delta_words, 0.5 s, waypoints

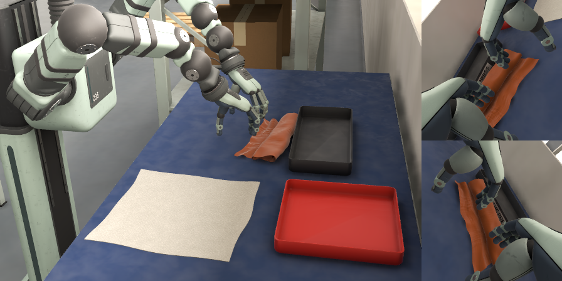R 38 548 1194, -4 100 6, 98 3 18, 65, tips 12 0 105, 18 79 106, 3 76 106, -11 79 102. L 65 549 1293, -7 100 -3, -79 -3 62, 66, tips 12 0 105, 18 -79 106, 4 -78 105, -11 -79 102. Base. Camera 606, -2 43 90, 100 4 0

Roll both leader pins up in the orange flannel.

R right 43 up 14 away 6 tipright 2 open 11t500496500i500505500m500507500r500505500 L right 38 up 13 away 9 tipnear 1 tipright 2 open 10t500505500i500495500m500494500r500496500 B500500500
